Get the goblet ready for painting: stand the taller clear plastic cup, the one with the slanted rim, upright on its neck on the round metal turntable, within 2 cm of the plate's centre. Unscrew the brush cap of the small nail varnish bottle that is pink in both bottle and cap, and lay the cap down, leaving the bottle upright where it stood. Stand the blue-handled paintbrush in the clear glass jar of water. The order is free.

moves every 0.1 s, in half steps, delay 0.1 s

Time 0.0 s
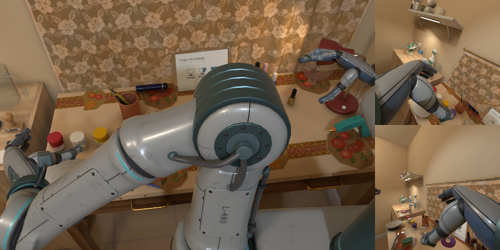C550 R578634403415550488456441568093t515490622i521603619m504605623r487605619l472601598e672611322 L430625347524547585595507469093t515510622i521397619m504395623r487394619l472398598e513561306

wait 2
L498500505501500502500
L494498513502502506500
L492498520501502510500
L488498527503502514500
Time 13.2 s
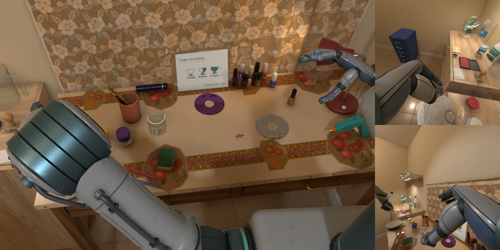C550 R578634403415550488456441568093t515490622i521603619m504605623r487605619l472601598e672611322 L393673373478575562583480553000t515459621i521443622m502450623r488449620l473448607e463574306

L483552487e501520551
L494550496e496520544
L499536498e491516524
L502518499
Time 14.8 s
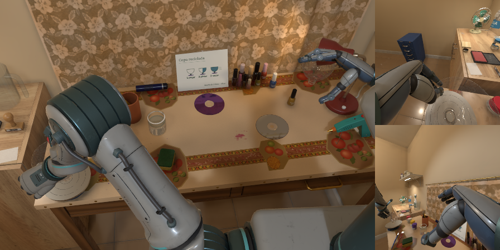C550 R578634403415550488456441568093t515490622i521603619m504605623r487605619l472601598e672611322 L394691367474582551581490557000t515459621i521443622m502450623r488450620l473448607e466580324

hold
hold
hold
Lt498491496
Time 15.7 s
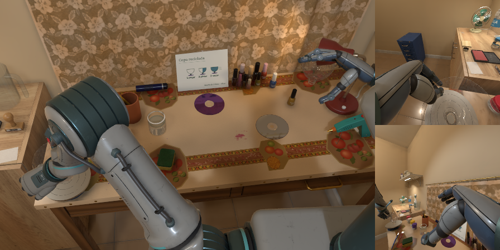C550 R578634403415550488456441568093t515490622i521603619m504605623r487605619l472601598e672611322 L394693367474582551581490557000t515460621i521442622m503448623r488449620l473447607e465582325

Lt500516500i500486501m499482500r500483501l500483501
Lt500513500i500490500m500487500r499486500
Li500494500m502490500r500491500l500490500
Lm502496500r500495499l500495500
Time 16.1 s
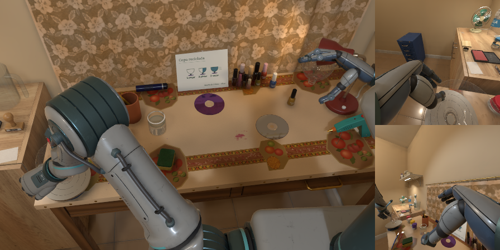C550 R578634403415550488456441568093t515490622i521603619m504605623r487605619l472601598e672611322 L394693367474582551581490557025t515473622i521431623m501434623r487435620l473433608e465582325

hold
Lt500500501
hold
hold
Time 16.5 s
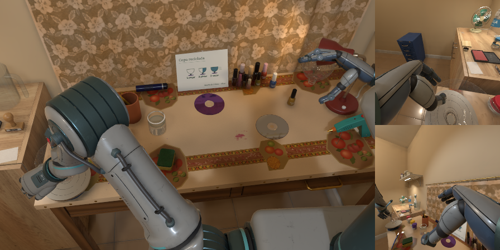C550 R578634403415550488456441568093t515490622i521603619m504605623r487605619l472601598e672611322 L394693367474582551581490557030t515475622i521430623m503430623r487430619l472428608e465582325

hold
hold
L500488500
L500474500
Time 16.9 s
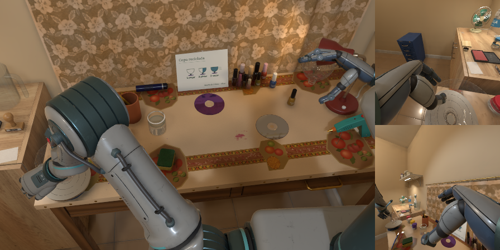C550 R578634403415550488456441568093t515490622i521603619m504605623r487605619l472601598e672611322 L394693367474582551581490557030t515475622i521430623m503430623r487430619l472428608e465582325

L500460500
L500450500
L500446500
L502450499
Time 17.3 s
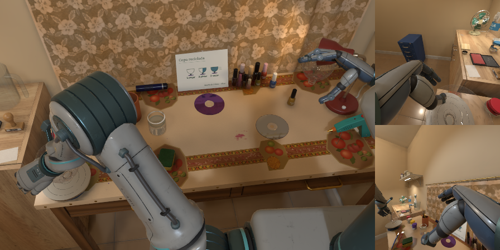C550 R578634403415550488456441568093t515490622i521603619m504605623r487605619l472601598e672611322 L394684367474582551581490557030t515475622i521430623m503430623r487430619l473428608e469577322

L500460500
L500472500
L498486501
hold
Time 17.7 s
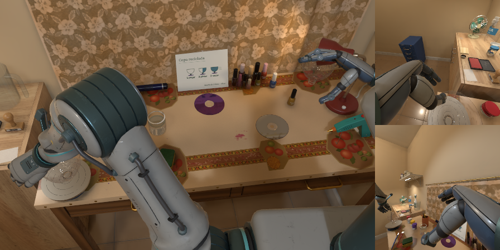C550 R578634403415550488456441568093t515490622i521603619m504605623r487605619l472601598e672611322 L394676367474582551581490557030t515475622i521430623m503430623r487430619l473428608e473573318

hold
hold
Lt500501500i500498500l500499500
Lt500508501i499490500m501507497r500504499l500501500
Lt500521502i497478499m501519488r501515493l502512498
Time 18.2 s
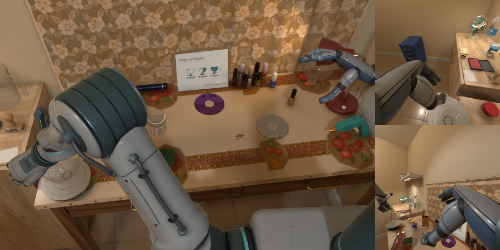C550 R578634403415550488456441568093t515490622i521603619m504605623r487605619l472601598e672611322 L394675367474582551581490557031t515475622i521428623m504430623r487430619l473427608e473572318

Lt500529500i495473496m502528475r503532475l506529488
Lt500526498i496478495m502524471r503531466l508533474
Lm501512482r503520472l507525467
Lm501505491r502508483l503510478
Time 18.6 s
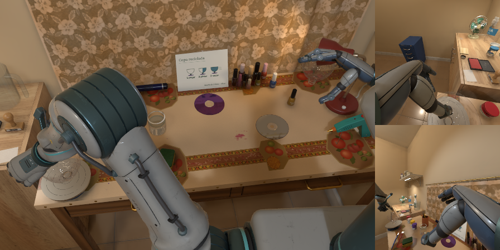C550 R578634403415550488456441568093t515490622i521603619m504605623r487605619l472601598e672611322 L394675367474582551581490557061t515506623i516399620m506460595r490464590l479461590e473572318

Lm500502494l502503490
Lt500501500r500501496
L506498500499504503500t500487500i499511503l501501496e513498508
L515494499498512505500r500500498e534494520
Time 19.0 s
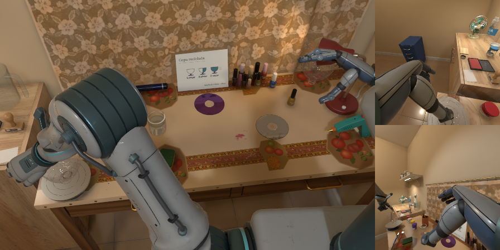C550 R578634403415550488456441568093t515490622i521603619m504605623r487605619l472601598e672611322 L394675367474582551582490557064t515509622i516397619m506463588r492468580l481467574e473572318

L522488497494520506500i499510502e542490517
L530486494490526508500t501492494i500509495
L535486492489530510500t500489486i501513484l501500500
L535484492487532511500t500491487i501511484
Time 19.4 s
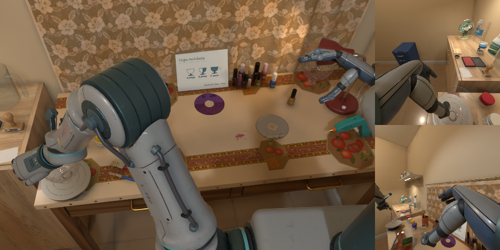C550 R578634403415550488456441568093t515490622i521603619m504605623r487605619l472601598e672611322 L400673366478584550590498543040t516493619i515413619m506463587r492468578l481468571e480570320

L536486494489532510500t501488489i502510489e516482471
L537490498489532510500t502489494i502510497e517484475
L537494502489532510500t501488496i501510499e513488476
L537496504488532508500t501489498i501508499e509490478
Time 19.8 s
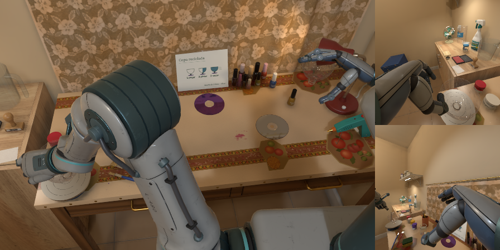C550 R578634403415550488456441568093t515490622i521603619m504605623r487605619l472601598e672611322 L408670365483587547598509519018t517478605i517427606m506463587r492468578l482468571e484566314

L538500506488532508500t500494498i501507497m500501498r500501498l501500499e509492482
L539504508489532510500t501500500i500504500m501500500r500501500l501500500e507494489
L539508510489530510500t500501500e506498494
L541510513489530510500t500499501i500501501m500500501l500500501e506498498
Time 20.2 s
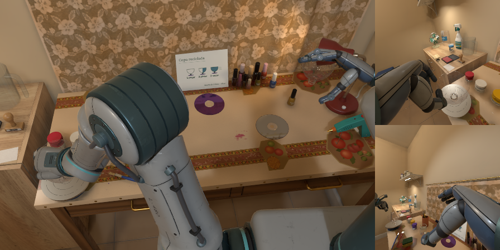C550 R578634403415550488456441568093t515490622i521603619m504605623r487605619l472601598e672611322 L417670366487590543598517494007t518471604i518435605m507464586r492469578l482468570e486564310

L541512513489532510500t500498500i501503499e508498504
L540512512489532510500t501489496i502512494m500501497r500501497l501500498e511500507
L540512512489532510500t500499500i500499500m500499500r500500499l501500500e513500506
L540510512488532508500i499496502m500499501e513500508
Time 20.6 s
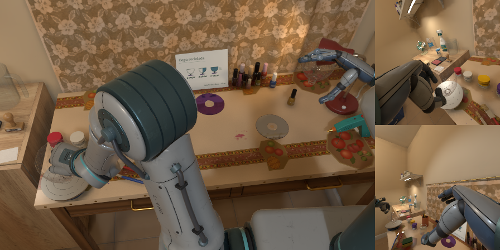C550 R578634403415550488456441568093t515490622i521603619m504605623r487605619l472601598e672611322 L426673369489592537592523470000t518465602i519442602m507464585r492469577l482468569e488564311

L541510513488532508500e515500512
L541510513489532510500e516502516
L540510512489532510500l500499501e520502514
L540510512489532510500e520504516
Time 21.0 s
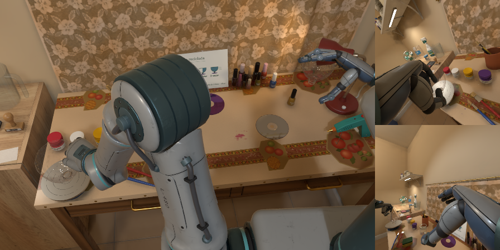C550 R578634403415550488456441568093t515490622i521603619m504605623r487605619l472601598e672611322 L435675371491595531580526446004t518469604i518436605m506463587r492469578l482468570e492564314

L541512513488530508500e521504518
L541514513488530508500e517506518
L538518512489532510500e507506514
L534522512491532510500e496508514
